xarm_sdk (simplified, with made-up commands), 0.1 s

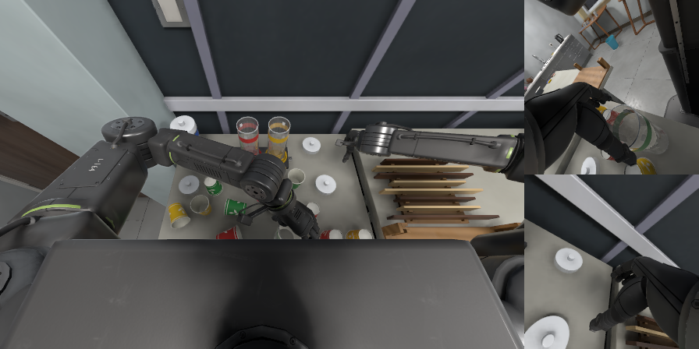R 479 -303 124, 0 0 -100, 95 -30 0, 74, tips 13 -4 105, 17 83 105, 3 83 105, -11 84 102, -23 83 88. L 193 -77 179, 0 0 -100, 56 83 0, 81, tips 13 13 102, 18 -88 105, 3 -92 104, -11 -92 101, -23 -89 85. Base. Head 0 63. Camera 117 -1 646, 45 0 -89, 0 -100 0
right.set_servo_cartesian([478.7, -303.1, 124.5, -179.9, 0.3, 72.5])
right.set_gripper_position(785)
right.move_thumb(12.6, -4.3, 104.6)
right.move_index(17.2, 82.8, 105.0)
right.move_middle(3.0, 82.8, 105.2)
right.move_ring(-10.6, 84.0, 102.3)
right.move_little(-23.3, 83.4, 88.2)
left.set_servo_cartesian([193.2, -77.3, 178.8, 179.9, 0.1, 145.6])
left.set_gripper_position(850)
left.move_thumb(12.7, 12.8, 102.3)
left.move_index(17.8, -87.9, 104.6)
left.move_middle(3.2, -91.9, 103.9)
left.move_ring(-10.8, -92.2, 100.9)
left.move_little(-23.2, -89.1, 84.9)
base.move(0.0, 0.0, 0.0)
head.move(-0.1, 63.0)

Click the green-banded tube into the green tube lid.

right.set_servo_cartesian([478.7, -303.2, 124.4, -179.9, 0.3, 72.5])
right.set_gripper_position(788)
right.move_thumb(12.7, -4.7, 104.5)
right.move_middle(3.1, 82.9, 105.2)
right.move_ring(-10.6, 83.8, 102.3)
right.move_little(-23.4, 83.2, 88.6)
left.set_servo_cartesian([193.6, -79.2, 174.5, 179.9, 0.2, 145.7])
left.move_thumb(12.8, 12.7, 102.3)
left.move_index(17.9, -90.2, 103.7)
left.move_middle(3.3, -91.9, 103.9)
left.move_ring(-10.7, -92.6, 101.5)
left.move_little(-23.7, -88.9, 84.4)
head.move(-0.1, 62.9)
